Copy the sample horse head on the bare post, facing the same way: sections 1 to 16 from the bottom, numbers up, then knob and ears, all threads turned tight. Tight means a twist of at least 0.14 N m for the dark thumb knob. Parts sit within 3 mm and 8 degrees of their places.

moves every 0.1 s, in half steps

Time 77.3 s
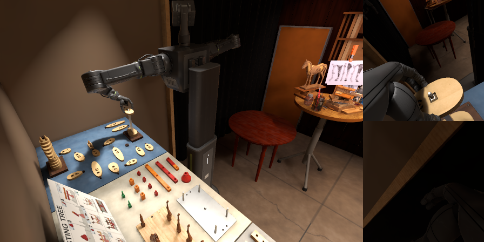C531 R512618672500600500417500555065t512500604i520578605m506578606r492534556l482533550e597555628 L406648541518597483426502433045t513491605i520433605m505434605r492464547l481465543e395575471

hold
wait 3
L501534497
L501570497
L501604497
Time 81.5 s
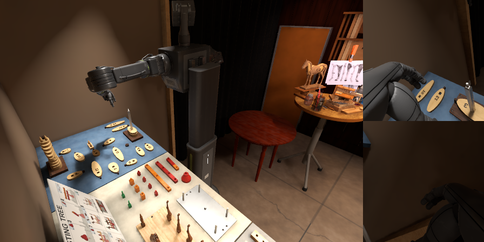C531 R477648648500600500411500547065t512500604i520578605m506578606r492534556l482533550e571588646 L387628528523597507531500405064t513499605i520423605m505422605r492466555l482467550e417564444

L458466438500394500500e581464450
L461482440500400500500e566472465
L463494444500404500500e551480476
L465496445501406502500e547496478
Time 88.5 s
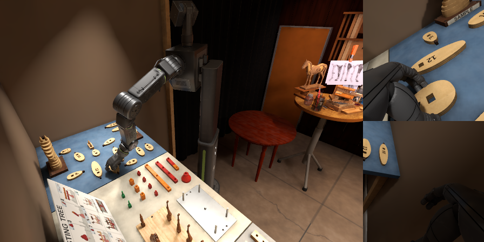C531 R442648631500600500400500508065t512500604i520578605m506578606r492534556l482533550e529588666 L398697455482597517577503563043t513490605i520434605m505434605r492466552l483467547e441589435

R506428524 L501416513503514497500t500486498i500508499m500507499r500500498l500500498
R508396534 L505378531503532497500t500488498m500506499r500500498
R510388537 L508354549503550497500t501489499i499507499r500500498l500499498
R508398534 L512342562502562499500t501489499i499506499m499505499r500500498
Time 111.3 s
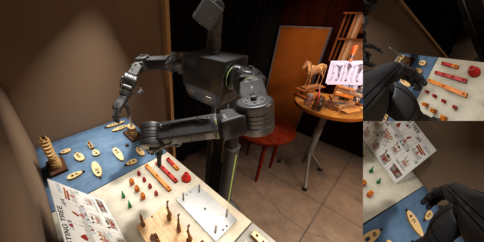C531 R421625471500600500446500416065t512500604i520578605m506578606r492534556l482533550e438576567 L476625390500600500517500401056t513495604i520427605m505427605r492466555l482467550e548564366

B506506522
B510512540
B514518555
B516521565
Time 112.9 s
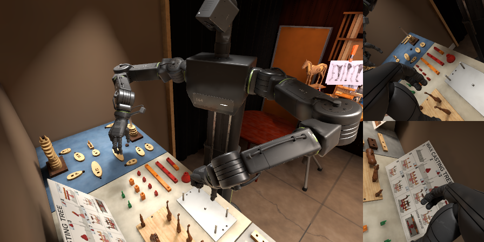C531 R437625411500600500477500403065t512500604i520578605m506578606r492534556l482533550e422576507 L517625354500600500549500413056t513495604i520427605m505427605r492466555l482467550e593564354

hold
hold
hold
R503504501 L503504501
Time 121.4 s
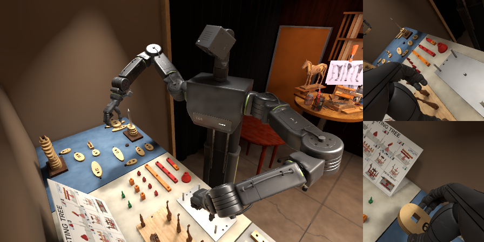C531 R414625461516598485435499424039t512513604i520566605m506564605r492536547l482535543e460560545 L517650354500600500549500413056t513495604i520427605m505427605r492466555l482467550e593589354

R524496505499484498500
R509498501
hold
hold
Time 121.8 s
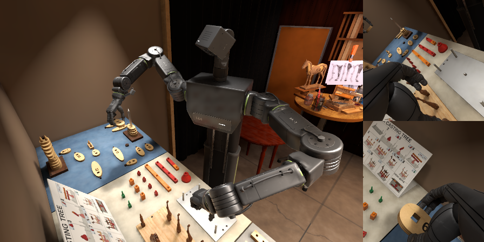C531 R417625461518597486440500420039t512513604i520566605m506564605r492536547l482535543e461562547 L516650354501600500549500413056t513495604i520427605m505427605r492466555l482467550e593589354

hold
hold
R502498504
R502498504
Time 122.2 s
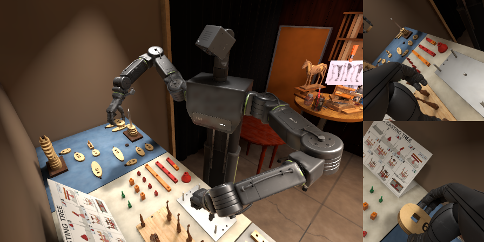C531 R417625461518597486440500420039t512513604i520566605m506564605r492536547l482535543e461562547 L517650354500600500549500413056t513495604i520427605m505427605r492466555l482467550e593589354

hold
hold
hold
B496498500
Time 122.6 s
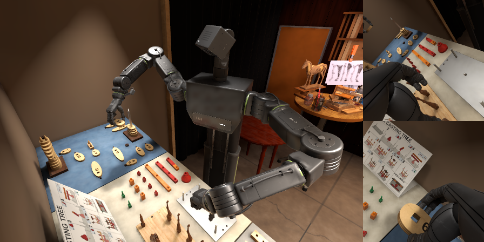C531 R417625462518597486440500420039t512513604i520566605m506564605r492536547l482535543e461562547 L517650354500600500549500413056t513495604i520427605m505427605r492466555l482467550e593589354

B486492501
B472484501
B462478501
B459476501
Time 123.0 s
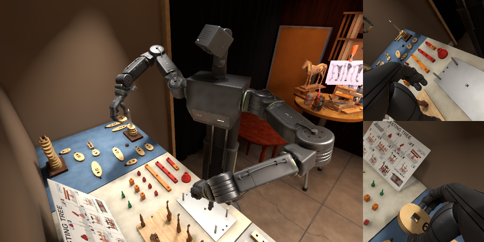C531 R418625475518598486440500420039t512513604i520566605m506564605r492536547l482535543e462562559 L517650367500600500550500413056t513495604i520427605m505427605r492466555l482467550e594589366

B466480501
B479488501
B489493500
B487489500
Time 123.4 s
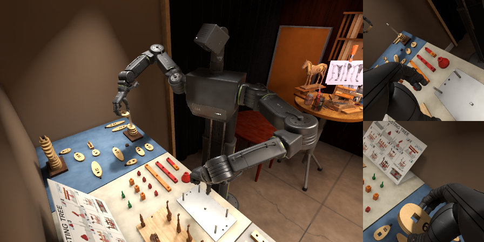C531 R417625485518597486440499420039t512513604i520566605m506564605r492536547l482535543e461562570 L517650378500600500550500413056t513495604i520427605m505427605r492466555l482467550e594590378

R503500488 B477481500
B468474501
B466473500
B473478500
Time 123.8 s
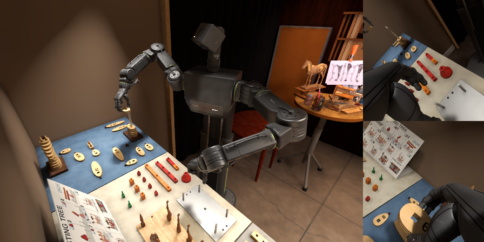C531 R415625502518597486440499420039t512513604i520566605m506564605r492536547l482535543e460563585 L515649395500600499550499413056t513495604i520427605m505427605r492466555l482467550e592589392

B485488500
Rt502509499i498494500m500497499 B491491501
B486484501
R502500490502500499500 B477473501
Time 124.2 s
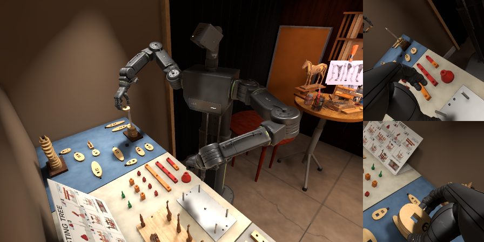C531 R414625504518598488441501419039t513513604i519566606m506563605r492536547l482535543e457562592 L514652397500600502550501413056t513495604i520427605m505427605r492466555l482467550e590590400

R497500523 B472469500
B475473500
B485484500
B492489501
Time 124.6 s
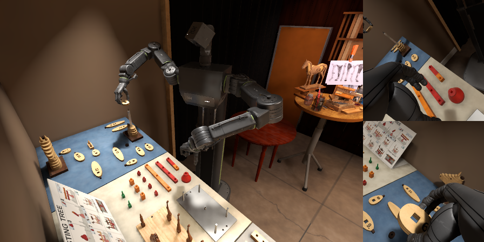C531 R408625525519597485441499420039t513513604i519566606m506563605r492536547l482535543e453562606 L508649417501600499550498413056t513495604i520427605m505427605r492466555l482467550e586589414

B490484501
B484472501
B480466501
B481469501
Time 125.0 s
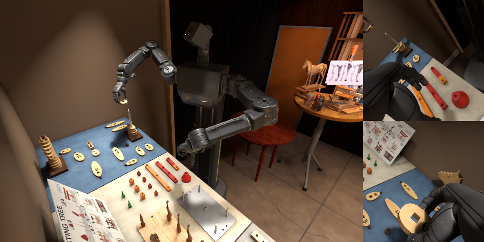C531 R403625530518597487441500419039t513513604i519566606m506563605r492536547l482535543e447563615 L503651423500600501550500414056t513495604i520427605m505427605r492466555l482467550e581589424

B487480500
Rt500509499i500494499m500498499
hold
hold
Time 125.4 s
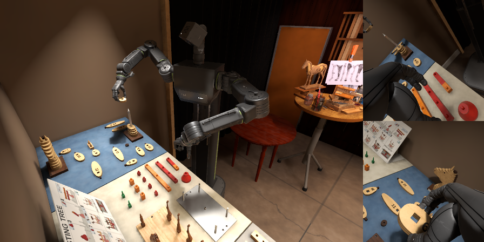C531 R401625534518597487441500419039t512513604i520566605m506564605r492536547l482535543e444562621 L502650427500600500550500414056t513495604i520427605m505427605r492466555l482467550e578590429

hold
hold
hold
hold
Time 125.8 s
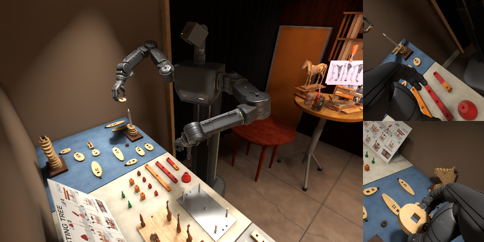C531 R400625535518597486441500419039t512513604i520566605m506564605r492536547l482535543e444562621 L501650428501600500550500414056t513495604i520427605m505427605r492466555l482467550e578589429

hold
hold
hold
hold
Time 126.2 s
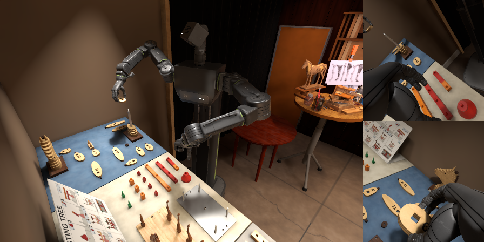C531 R401625534518597487441500419039t512513604i520566605m506564605r492536547l482535543e444562620 L501651427500600500550500414056t513495604i520427605m505427605r492466555l482467550e578589429

hold
B500502500
B503511500
B506525500
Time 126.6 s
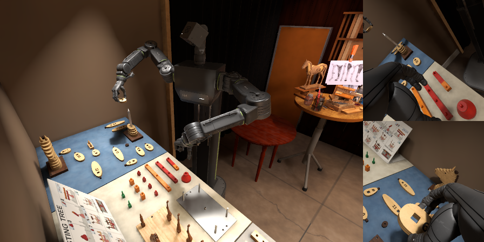C531 R402625534519597486441500419039t512513604i520566605m506564605r492536547l482535543e445562619 L502650427501600500550499414056t513495604i520427605m505427605r492466555l482467550e579589428

B510539500
B511545500
B510541500
B507528500
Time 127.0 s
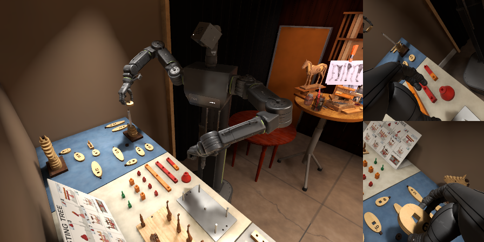C531 R417624519518598487441500419039t512513604i520566605m506564605r492536547l482535543e457562608 L518651412500600501550501414056t513495604i520427605m505427605r492466555l482467550e592590416

hold
hold
hold
hold
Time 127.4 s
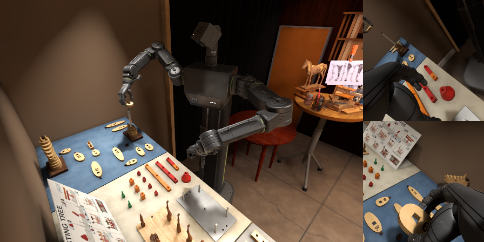C531 R415626521519597486441500419039t512513604i520566605m506564605r492536547l482535543e460563606 L515650414501600500550499413056t513495604i520427605m505427605r492466555l482467550e593589414

hold
hold
hold
hold
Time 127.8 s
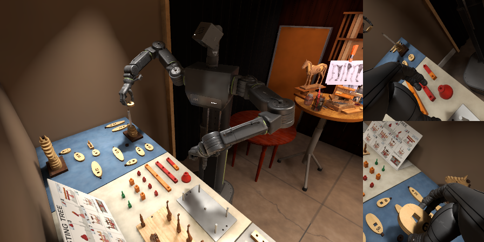C531 R417625519518597487441500419039t512513604i520566605m506564605r492536547l482535543e459562606 L517650412500600500550500414056t513495604i520427605m505427605r492466555l482467550e593589414

hold
hold
hold
hold
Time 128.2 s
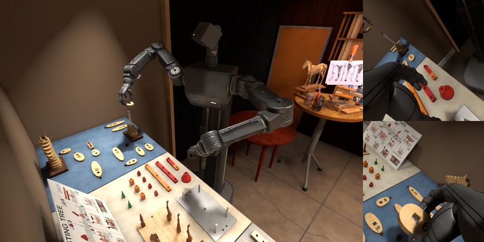C531 R416625520518597487441500419039t512513604i520566605m506564605r492536547l482535543e459562606 L516650413501600500550500414056t513495604i520427605m505427605r492466555l482467550e593589414

hold
R479498527
R453502553
R432520575
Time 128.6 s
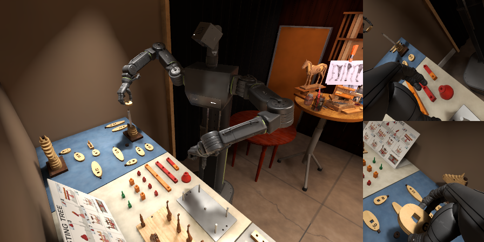C531 R412625524518597487441500419039t512513604i520566605m506564605r492536547l482535543e460564607 L517650413500600500550500414056t513495604i520427605m505427605r492466555l482467550e593589414

R428542581
R439564570
R455574552
R476558530
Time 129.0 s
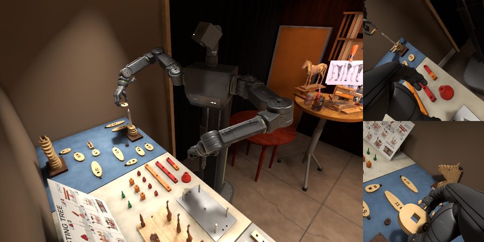C531 R402635535519597486441500419039t512513604i520566605m506564605r492536547l482535543e459572609 L516650413500600500550500414056t513495604i520427605m505427605r492466555l482467550e593589414

R491532515
hold
hold
hold
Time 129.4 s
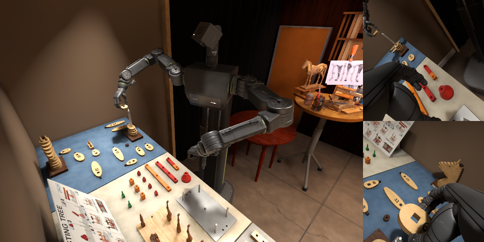C531 R401638536518597486441500419039t512513604i520566605m506564605r492536547l482535543e458574609 L517650413500600500550500414056t513495604i520427605m505427605r492466555l482467550e593589414

R503498501501500502500
hold
hold
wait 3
Rt500509499m500498500
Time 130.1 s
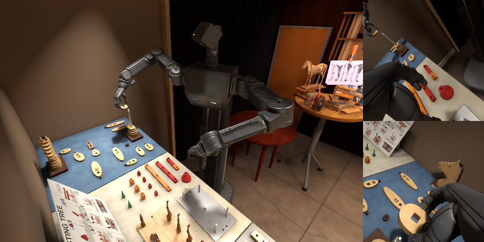C531 R401638536518598487441500419039t512513604i520566605m506564605r492536547l482535543e458574609 L517650413500600500550500414056t513495604i520427605m505427605r492466555l482467550e593589414

R504498498
hold
hold
R503498501
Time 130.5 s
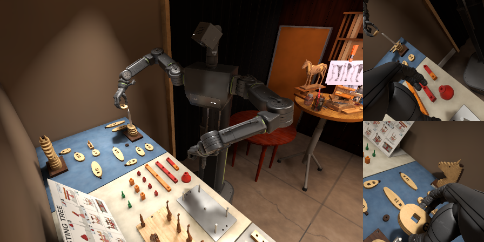C531 R401638535518598487441500419039t511513604i520566605m506564605r492536547l482535543e458573609 L517650413500600500550500414056t513495604i520427605m505427605r492466555l482467550e593589414

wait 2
R522508521497510499500t502515498i499491499m500495499r500500501
R539516535496518500500t503525494i499486497m499490497
R539526535496518500500t504528493i499484497m499489497
R527528523497512499500t504528492i499483497m500488497r500500499
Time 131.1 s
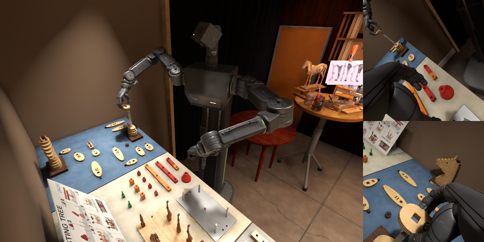C531 R405640539517597484435499424038t511514604i520566605m505563605r492536548l482535544e463572611 L516650413501600500550500414056t513495604i520427605m505427605r492466555l482467550e593589414

R513532510l500500499
R503534503
R500534500m499488497
R501532502
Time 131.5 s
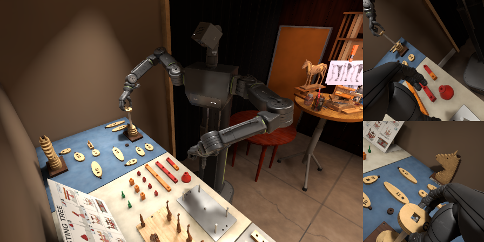C531 R406646540517597483434499425037t511514604i521566606m506563605r492536547l481535543e463573611 L516650413501600500550500414056t513495604i520427605m505427605r492466555l482467550e593589414

R505522502
hold
hold
hold
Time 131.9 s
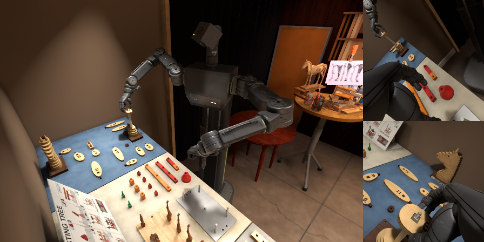C531 R406649541517597483434499425037t511514604i521565606m505563605r492536547l481535543e462574611 L516650413501600500550500414056t513495604i520427605m505427605r492466555l482467550e593589414

hold
R503524501
R503550501
R503578501
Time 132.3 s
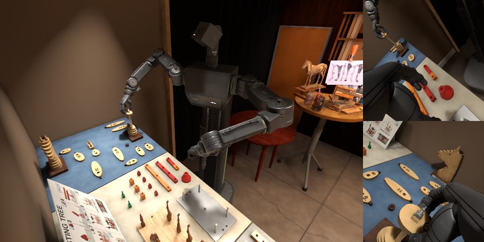C531 R406653541517597483434499425037t511514604i520565606m505563605r492536547l481535543e461575611 L517650413500600500550500414056t513495604i520427605m505427605r492466555l482467550e593589414

R502594499
R503602501
R503602501t505528492
R503592501
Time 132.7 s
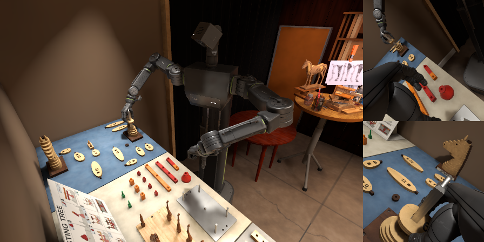C531 R406670540518597483434499425037t512514604i521565606m505563605r492536547l481535543e455582609 L516650413500600500550500414056t513495604i520427605m505427605r492466555l482467550e593589414

R503576501t504522496i498488498m500491498
R503550501t501507499i499496499m500497499
Rt499500500i500501500m500501500
Rt499499500m500502500
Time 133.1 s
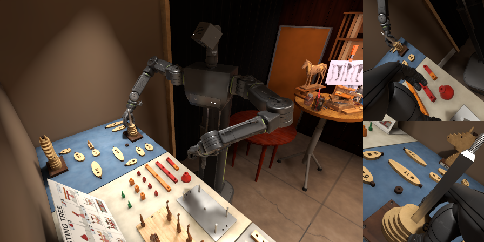C531 R406678540517597483434499425041t511512604i520566605m505564605r492536547l481535543e452588607 L516650413500600500550500414056t513495604i520427605m505427605r492466555l482467550e593589414

Rt500499500i501502500m500502500
Rt500498500i500502500m500502500
Rt500495500i500506500m500505500r500499501l500500501
Rt501494500i500506500m500507500r500499504
Rt501496500i500503500r500499503l501498504
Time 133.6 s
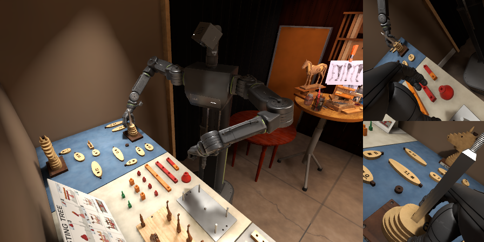C531 R406678541517597483434499425050t511508605i520572606m505569605r492535548l481535543e451588607 L517650413500600500550500414056t513495604i520427605m505427605r492466555l482467550e593589414

Rr500499506l501499503
Rl501499505
hold
Rr500500502l500499503
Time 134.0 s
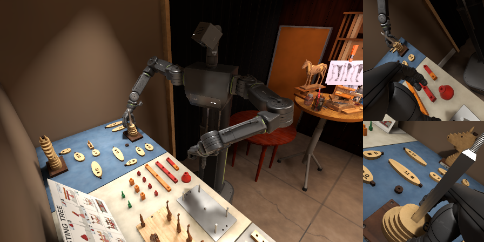C531 R406678541517597483434499425054t512506604i521572606m505572605r492534554l482533548e451588607 L517650413500600500550500414056t513495604i520427605m505427605r492466555l482467550e593589414

Rl500500501
Rl500500501
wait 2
R496480506t501499500i499501500m500502500
R486462513
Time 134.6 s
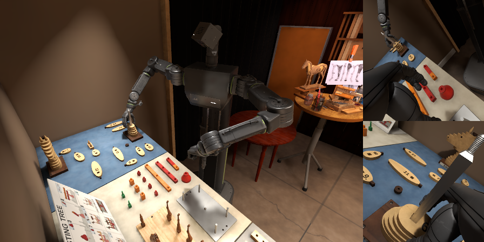C531 R405677541517597483434499425055t512505604i520573606m505573605r492534555l482533550e452588607 L516650413501600500550500414056t513495604i520427605m505427605r492466555l482467550e593589414

R473452523
R466454528502500499500
R471468523
hold
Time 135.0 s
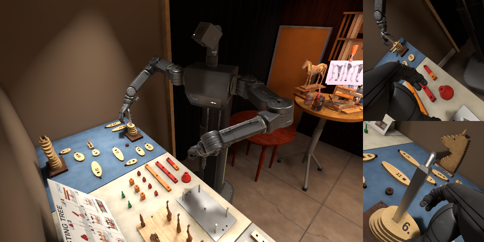C531 R400670545518597484434500425056t513505604i520573606m505574605r492534555l482533550e455588609 L517650413500600500550500414056t513495604i520427605m505427605r492466555l482467550e593589414

hold
hold
hold
hold
B499496500
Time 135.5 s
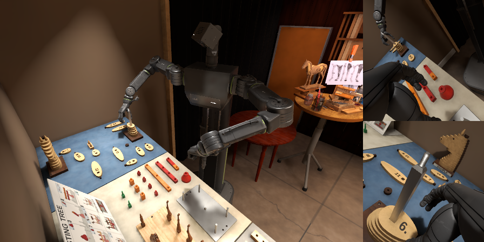C531 R400670545518597484434500425056t513505604i520573606m505574605r492534555l482533550e455588609 L517650413500600500550500414056t513495604i520427605m505427605r492466555l482467550e593589414

B496485500
B492471499
B489460499
R492506512 B488457499
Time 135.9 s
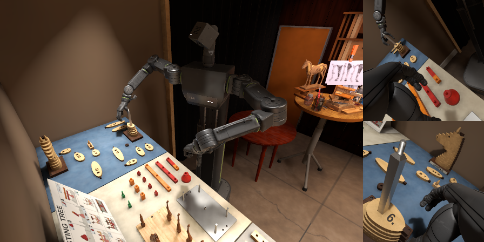C531 R393669552517597484434500425056t513505604i520573606m505574605r492534555l482533550e448588617 L510651419500600501550500413056t513495604i520427605m505427605r492466555l482467550e586589421

B490462499
B493475499
hold
hold
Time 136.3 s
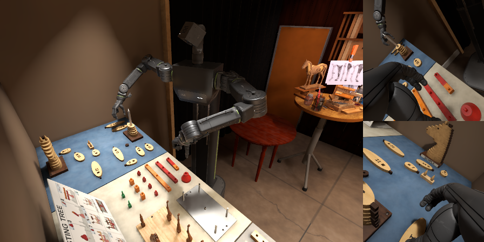C531 R383671562518597483433500425056t513505604i520573606m505574605r492534555l482533550e439587625 L499650430501600500550499413056t513495604i520427605m505427605r492466555l482467550e578590430

hold
hold
hold
hold
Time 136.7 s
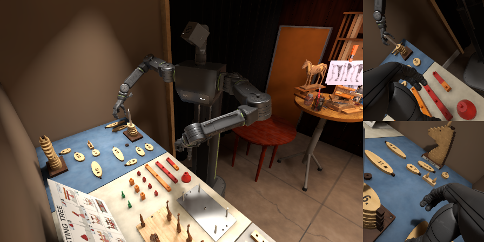C531 R385670560518597484433500425056t513505604i520573606m505574605r492534555l482533550e440588625 L501650428500600500550500413056t513495604i520427605m505427605r492466555l482467550e578589429

hold
hold
hold
R494498470500502500500
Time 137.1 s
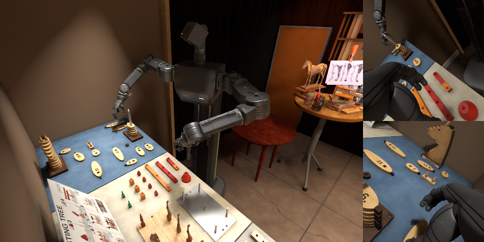C531 R385670561518597484433500425056t513505604i520573606m505574605r492534555l482533550e440587625 L501650428500600500550500413056t513495604i520427605m505427605r492466555l482467550e578589429

R477498442500504500500
R462500401500506500500
R453500372500508500500
R450500349500508500500
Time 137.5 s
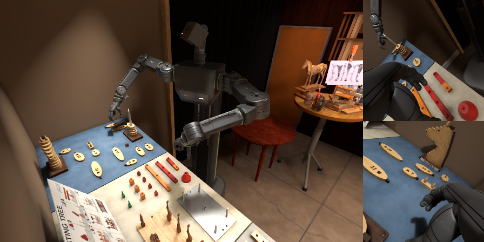C531 R379670548518597484431500427056t513505604i520573606m505574605r492534555l482533550e428584617 L501650428501600500550500413056t513495604i520427605m505427605r492466555l482467550e577589429

R451500340498508501500
R452500338498508501500
R448498339498510501500
R444496341499510503500
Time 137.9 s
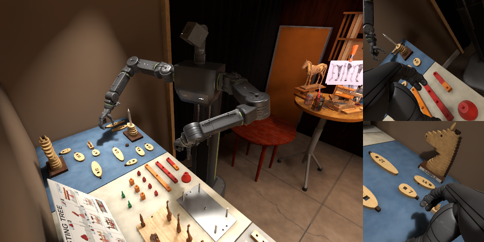C531 R371670522518597483429501430056t513505604i520573606m505574605r492534555l482533550e414588600 L501650428500600500550500413056t513495604i520427605m505427605r492466555l482467550e578589429

R444498345499510503500
R450510358499510503500
R458530379499508503500
R468570405499508503500e475562391
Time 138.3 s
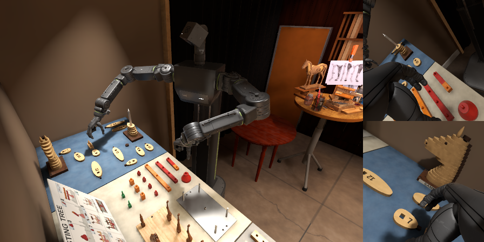C531 R363672498517597482425501434056t513505604i520573606m505574605r492534555l482533550e406600583 L501650428501600500550500413056t513495604i520427605m505427605r492466555l482467550e578589429

R477604432
R484614459
R490600478
R495564493502502504500
